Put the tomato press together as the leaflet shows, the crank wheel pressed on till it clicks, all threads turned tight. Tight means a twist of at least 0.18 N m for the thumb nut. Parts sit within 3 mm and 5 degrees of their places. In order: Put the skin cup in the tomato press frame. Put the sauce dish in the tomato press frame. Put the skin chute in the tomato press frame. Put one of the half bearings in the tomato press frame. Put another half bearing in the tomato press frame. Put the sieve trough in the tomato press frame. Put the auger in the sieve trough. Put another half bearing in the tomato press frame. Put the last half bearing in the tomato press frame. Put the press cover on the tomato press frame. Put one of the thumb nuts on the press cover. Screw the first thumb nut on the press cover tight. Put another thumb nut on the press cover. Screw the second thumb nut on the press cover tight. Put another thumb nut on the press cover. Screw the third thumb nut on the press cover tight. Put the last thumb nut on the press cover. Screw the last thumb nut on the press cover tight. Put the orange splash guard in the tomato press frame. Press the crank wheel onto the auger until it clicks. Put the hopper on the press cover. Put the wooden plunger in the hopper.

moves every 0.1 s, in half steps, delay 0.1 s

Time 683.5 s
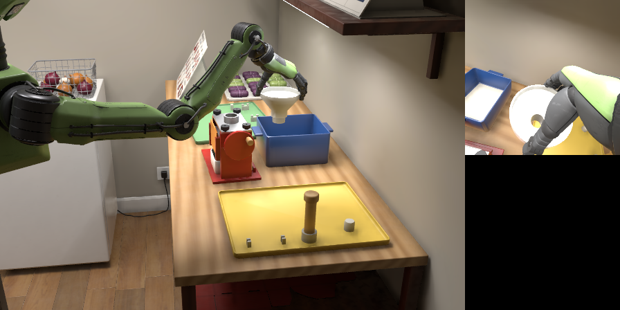C525 R528617616497594533599498514096t515484621i521609623m504609624r488605622e461620561

R430490584501474494500
R426490582502474496500
R424490578502474496500
R419488577503474494500
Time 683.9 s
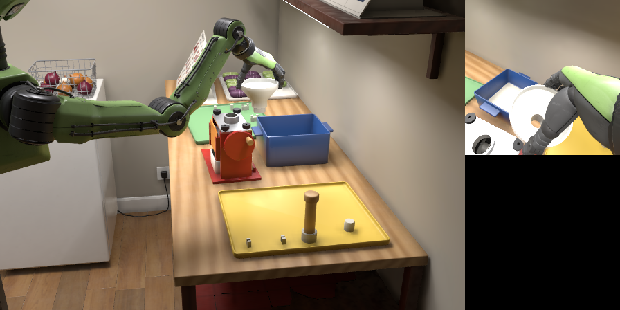C525 R515616631494594533595495531096t515484621i521609623m504609624r488605622e454621570

R419490573503474494500
R420496566503474494500
R425508558504476496500
R453534535502486498500
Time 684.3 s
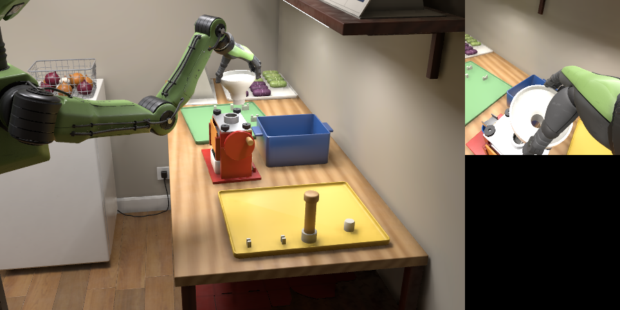C525 R498615644492594534587490547096t515484621i521609623m504609624r488605622e445624578

R481554514502494500500
R498542502
R500516500
hold
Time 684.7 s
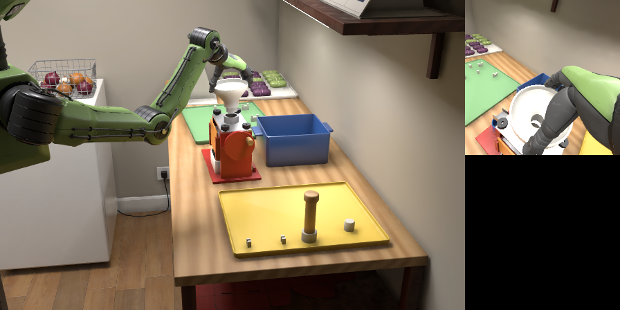C525 R496623646492593535586489550096t515484621i521609623m504609624r488605622e443630577

hold
hold
hold
R502502498t498518503m500493501r501494501
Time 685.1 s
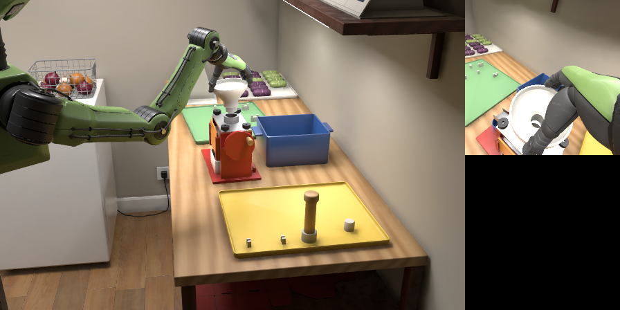C525 R496623646492593535586489550096t515484621i521609623m504609624r488605622e443630577

hold
hold
hold
R500508498
R498514498502498498500
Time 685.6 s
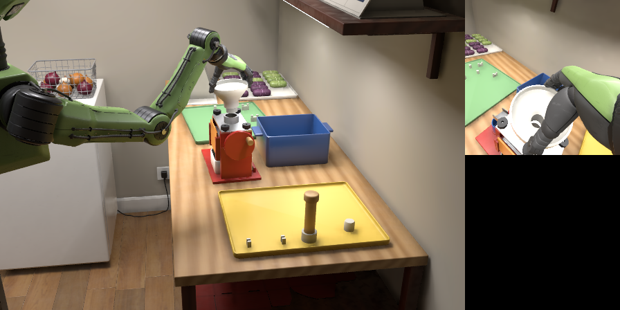C525 R496624646492593535586489550096t515484621i521609623m503609624r488604622e443631577

R498516498
R498510500
R498506500
R498504500
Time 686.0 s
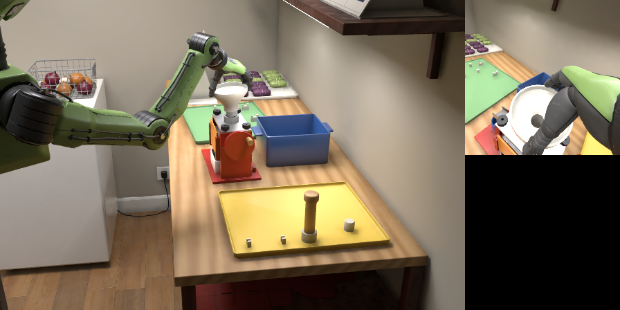C525 R496626646492593535586488550096t515484621i521609623m503609624r488604622e442634577

R498504498
R498502498
R496500498
R496500498
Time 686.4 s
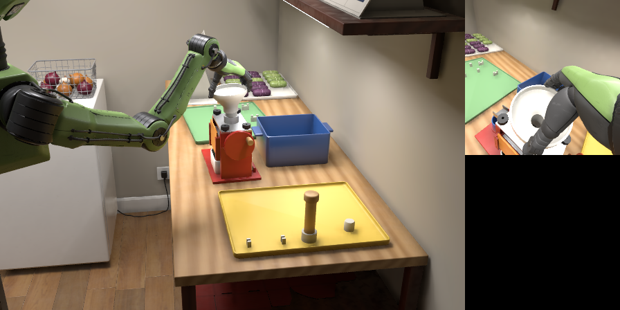C525 R495627645492593535586488550096t515484621i521609623m503609624r488604622e441635577

R502502502496502504500
R509502505493504511500t497518503i499486504m501493501
R511504507493508513500
R511504505493508513500
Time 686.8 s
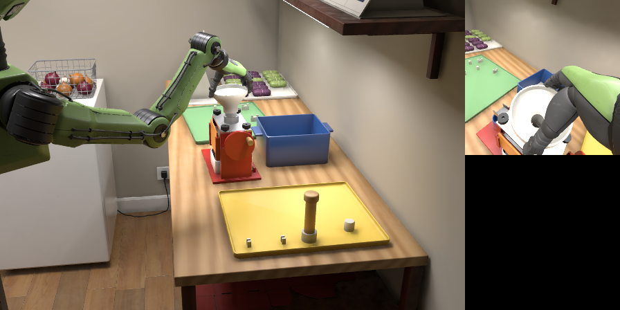C525 R496627646488594532588495548096t515484621i521609623m504609624r488605622e443631577

R506502503
hold
hold
hold
R500506500
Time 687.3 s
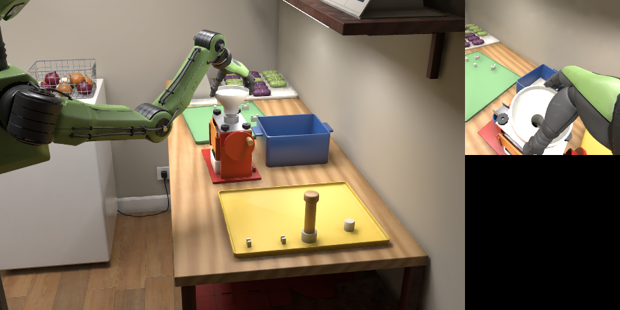C525 R497628647485594531589499546096t515484621i521609623m504609624r488605622e444629577

R502514498500502500500
R502516498
R500512500
R498506500500500500500
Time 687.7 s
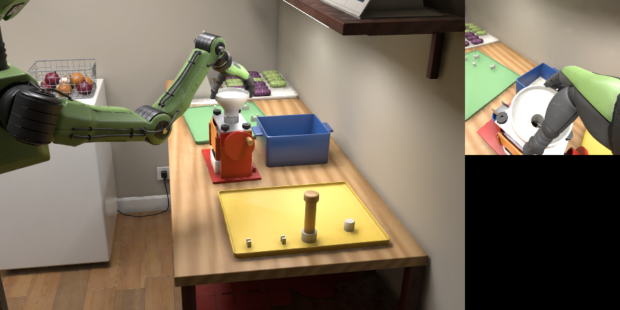C525 R498631646485594531589499546096t515484621i521609623m504609624r488605622e443631577

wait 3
Rt498509502i499493503m501496501r501497501
Rt499500500i500499500m500500501r500500501
Rt500498499i500501499m500501499r500501500
Rt500497498i500502498m500502498r500502499
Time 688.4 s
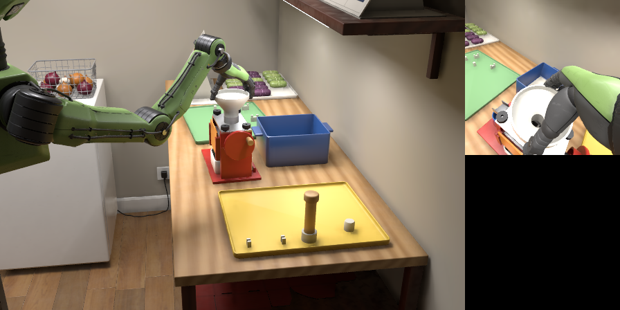C525 R497631646485594531589499546096t515483620i521610622m504610624r488606622e443631577

Rt500497498i500504498m500504497r500504498
Rt500494497i500509494m500509494r500512493
R500500500t501493496r500512493
Rt498496498i500505496
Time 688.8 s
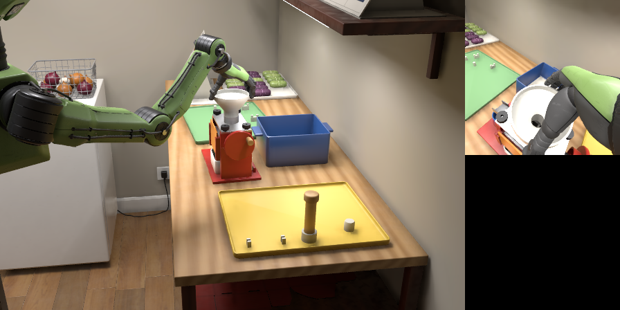C525 R497631646485594531589499546096t515478618i521616618m504616620r488614618e443631577

Rt499498499
Rt500500499
Rt501500499
hold
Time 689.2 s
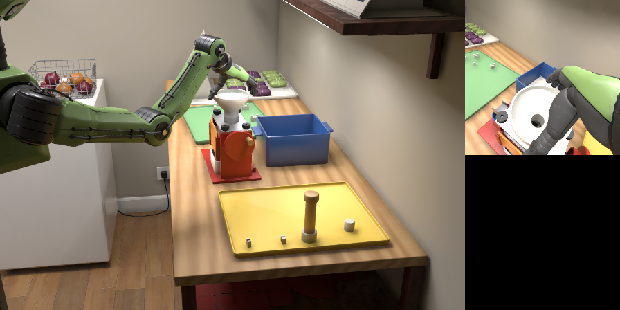C525 R497631646485594531589499546096t515475615i522619616m504620617r488620614e443631577

R500494500
R500486500
R500476500
R500468500
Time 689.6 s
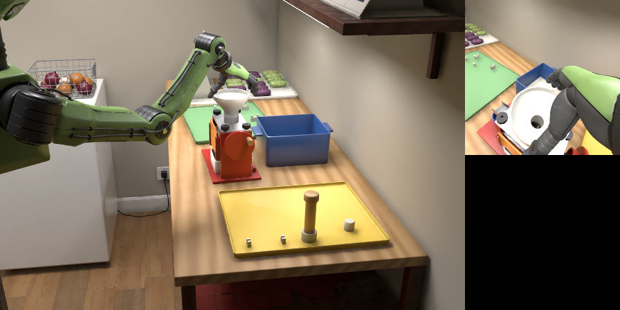C525 R497628646485594531589499546096t515475615i522619616m504620617r488620614e444629577

R500472500
R500486500
hold
hold
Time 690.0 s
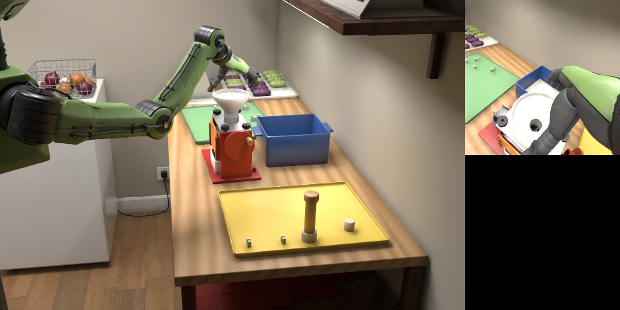C525 R498625646485594531589499546096t515475615i522619616m504620617r488620614e444626578

hold
R498480500
R502460498500502500500
R516454484498506500500
R535464464496510500500
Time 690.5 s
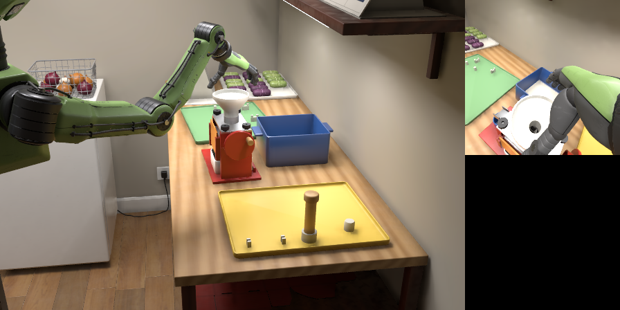C525 R498620646486594531589499545096t515475615i522619616m504620617r488620614e446621578

R552486442494514501500
R563506427494518503500
R566514421492520503500
R564514419492518503500
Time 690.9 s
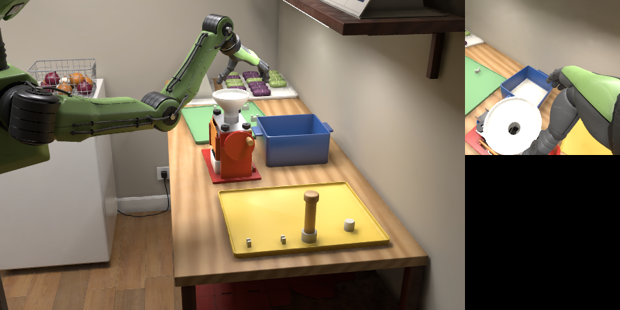C525 R509618633488595529594502534096t515475615i522619616m504620617r488620614e453620571

R562512415492518501500
R560512414492520503500
R557514410492520503500
R553514408492520503500
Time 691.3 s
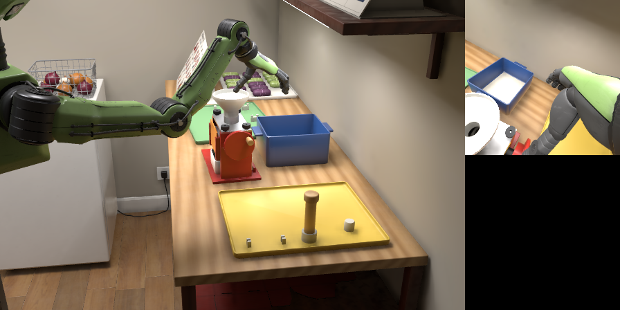C525 R523621613490596524598506519096t515475615i522619616m504620617r488620614e460621562

R549518409494520501500
R547522407494520501500
R543526407492520503500
R541530407492520503500
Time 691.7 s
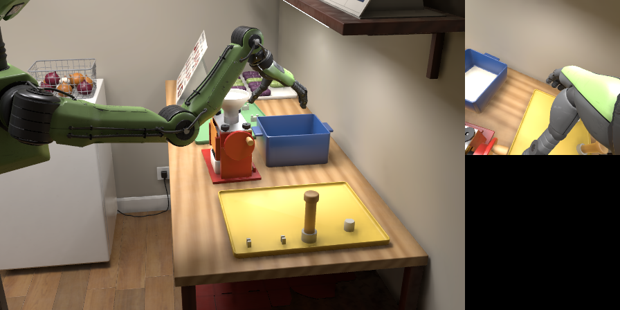C525 R533625594492597521600507504096t515475615i522619616m504620617r488620614e465623552

R537534408492520501500
R535536406492520499500
R531538406490518499500
R528538405490518499500
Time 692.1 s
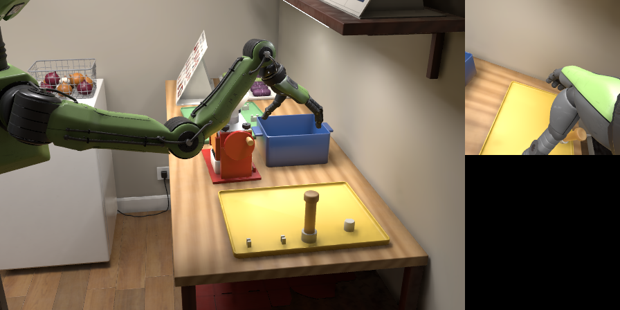C525 R541633574494599516599507489096t515475615i522619616m504620617r488620614e468628540

R524536405490518499500
R522534403490520499500
R518532402490518497500
R516530400488518497500
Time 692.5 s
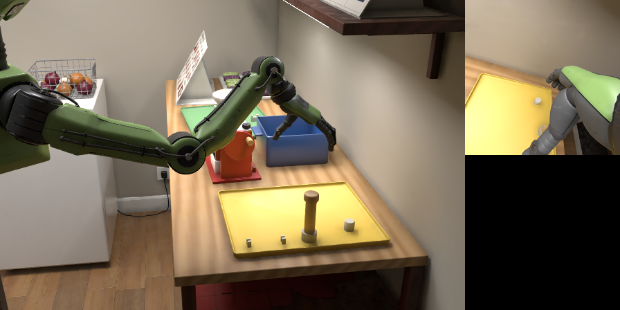C525 R545639557497599511597506477096t515475615i522619616m504620617r488620614e469633528

R512532404488516497500
R509536415488516497500
R504552445492510497500
R502562478494506499500
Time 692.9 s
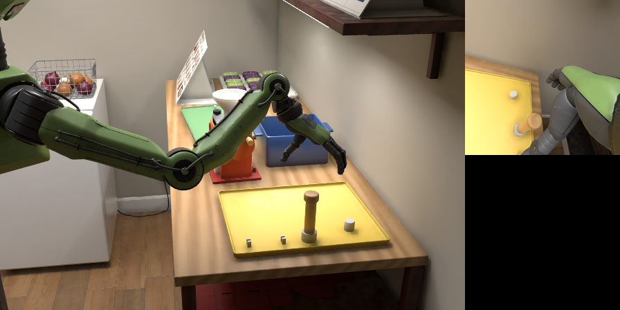C525 R548646538500600502594501465096t515475615i522619616m504620617r488620614e468638517

R500546496
hold
R498502500
hold
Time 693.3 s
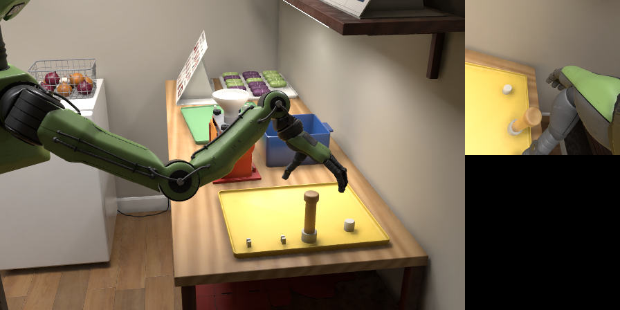C525 R548654536500600501593500464096t515475615i521619616m504620617r488620614e466641516

Ri500499500
Rt500501501i500498502m500499500r500499500
Rt502504504i501494505m501496503r499481504
Rt501508506i502488508m502491505r500438493
Rt501511506i502487507m502489507r502426466
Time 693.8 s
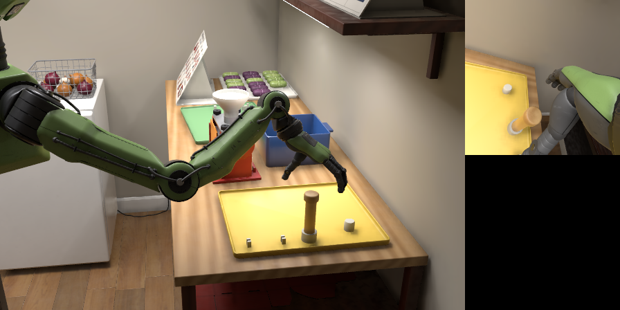C525 R548654536500600501593500464096t516478619i522614620m505616620r487596618e466641516

Rt502509504i501492504m502490505r503444450
Rt499506502r503479459
hold
Rr500500494
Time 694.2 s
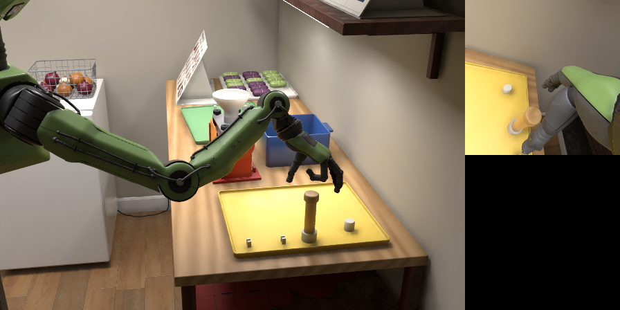C525 R548654536500600501593500464096t516488623i523606624m506606625r490540569e466641516

hold
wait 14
Rt500506502i500497501m500497500
Rt500517502i500489501m500488500
Rt500517501i500489501m500487500
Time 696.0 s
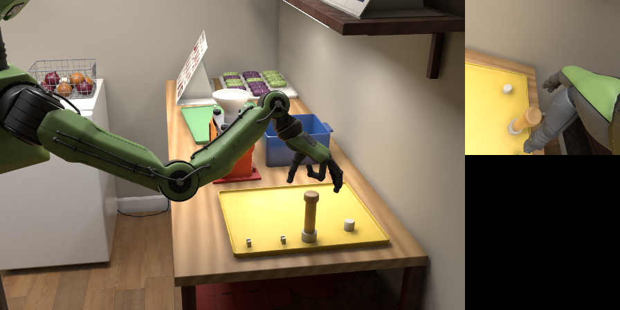C525 R548654536500600501593500464096t515491623i523604625m506604625r490540566e466641516

Rt500513500i500488500m500487500
Rt500510500i500489500m500488501
Rt500507500i500488500m500488500
Rt500507500i501500500m500499500
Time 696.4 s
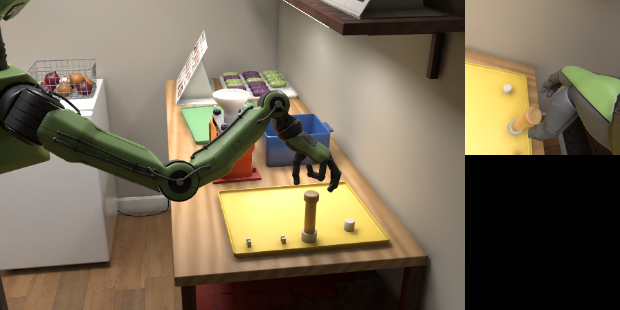C525 R548654536500600501593500464061t515510624i523586626m506585626r490540566e466641516

Rt501512499i500499500m500498499r500500498
Rt500499500r501500500
Rt500505500i500493500m500493500r500500499
Rt500495501i500499500m500499501r500500501
